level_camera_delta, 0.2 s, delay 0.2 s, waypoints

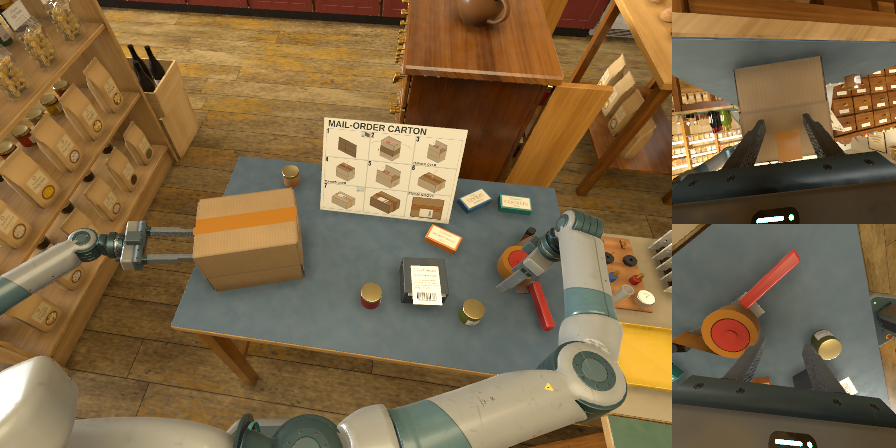R 448 930 454, -19 98 4, -72 -11 -68, 70. L -416 903 552, 95 26 15, -15 -1 99, 70. Base. Camera 1029, -1 82 57, 100 2 0

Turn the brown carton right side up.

R420490520516431518500 L500499500500500500500 B500501500
